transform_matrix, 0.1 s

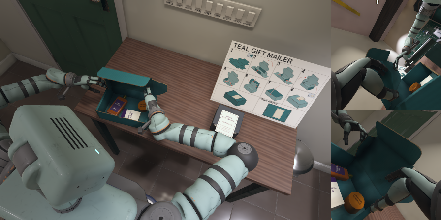R 516 14 915, 47 35 -81, 64 50 58, 74, tips 13 -2 105, 18 83 106, 3 85 105. L 484 227 932, 23 -76 -60, -18 58 -80, 55, tips 12 -5 104, 18 -74 105, 3 -71 105. Base. Camera 91 -223 1686, 46 17 -87, 38 -93 2
right matrix: -0.608 0.640 0.469 0.516 0.794 0.499 0.347 0.014 -0.012 0.584 -0.812 0.915; gripper: 0.074; thumb: 0.013 -0.002 0.105; index: 0.018 0.083 0.106; middle: 0.003 0.085 0.105
left matrix: -0.957 -0.176 0.232 0.484 -0.291 0.578 -0.762 0.227 0.000 -0.797 -0.604 0.932; gripper: 0.055; thumb: 0.012 -0.005 0.104; index: 0.018 -0.074 0.105; middle: 0.003 -0.071 0.105
base: 0.000 0.000 0.000

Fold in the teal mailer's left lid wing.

right matrix: -0.605 0.629 0.488 0.521 0.796 0.487 0.359 0.016 -0.011 0.606 -0.796 0.903; gripper: 0.080; thumb: 0.013 -0.009 0.104; index: 0.018 0.085 0.106
left matrix: -0.957 -0.177 0.230 0.488 -0.290 0.578 -0.762 0.226 0.002 -0.796 -0.605 0.930; thumb: 0.012 -0.005 0.103; index: 0.018 -0.073 0.105; middle: 0.003 -0.074 0.105
